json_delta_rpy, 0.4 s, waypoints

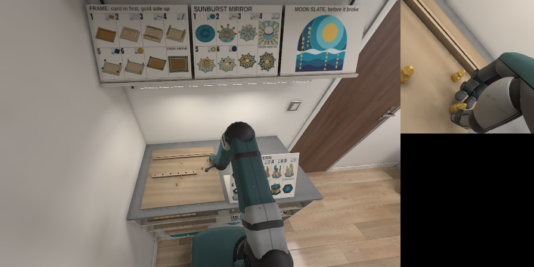R 607 86 854, 11 -3 -99, 98 19 10, 12, tips 15 33 124, 24 61 126, 7 59 126. Base. Camera 23 174 1706, 74 1 -68, 1 -100 0

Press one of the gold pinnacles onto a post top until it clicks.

{"arm": {"position": {"x": -0.3, "y": 0.0, "z": -2.1}, "rotation": {"roll": -0.1, "pitch": 0.0, "yaw": -0.1}, "grip": 0.01, "thumb": {"thumb_x": 0.6, "thumb_y": 6.5, "thumb_z": -1.9}, "index": {"index_x": -0.6, "index_y": -5.4, "index_z": -1.4}, "middle": {"middle_x": 0.0, "middle_y": -5.0, "middle_z": -1.5}}}
